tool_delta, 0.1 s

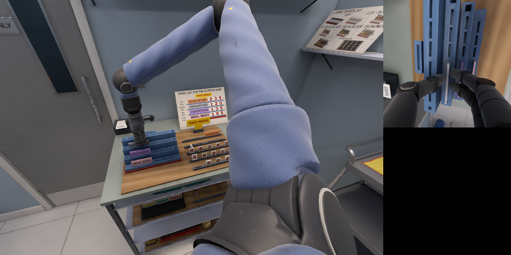R -277 507 641, -7 98 21, 29 22 -93, 9, tips 0 -16 176, 15 16 178, -15 15 178. Base. Head -51 33. Camera 1516, 0 56 83, 100 0 0

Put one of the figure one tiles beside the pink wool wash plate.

R500495496509500500501i500500500m500501500 B500500500
